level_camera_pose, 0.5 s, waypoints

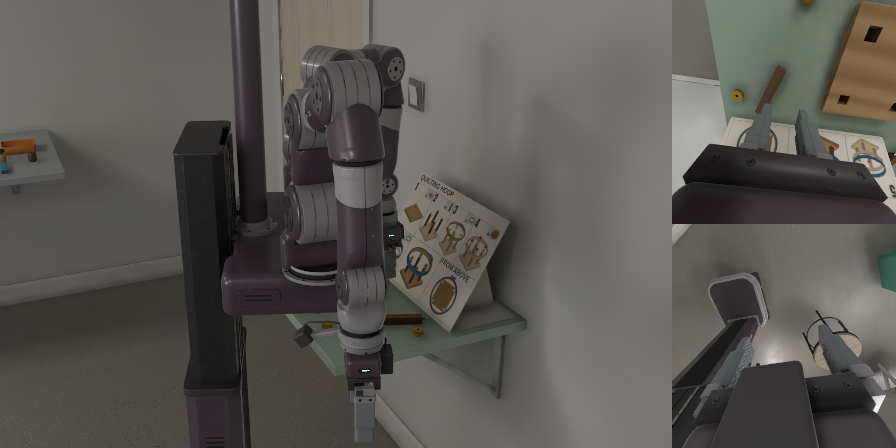R 34 742 1069, 1 100 0, 5 0 -100, 94. L 115 840 1805, 6 100 -2, -35 4 94, 35. Base. Camera 972, 0 37 93, 100 1 0
R509686517501600500505500400094 L529710701506600498465504594035 B500500500

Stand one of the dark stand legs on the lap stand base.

L536714698477597495478500598035
